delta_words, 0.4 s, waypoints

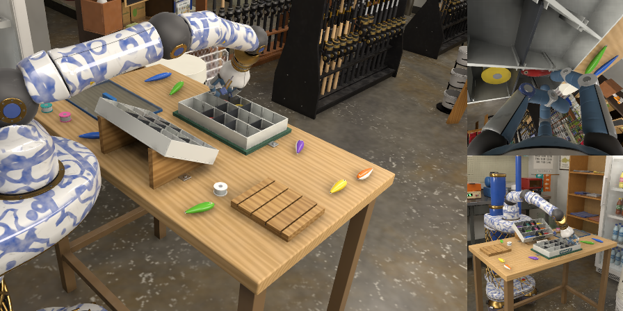R 7 606 1307, -29 86 43, -57 -51 64, 28, tips 0 28 102, 15 10 142, -16 9 143. Base. Camera 647, 3 53 85, 100 -6 0

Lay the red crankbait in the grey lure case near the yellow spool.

R right 4 up 27 near 5 tipnear 2 cw 5 tipleft 2 open 19i514505505m487506504 B500500500
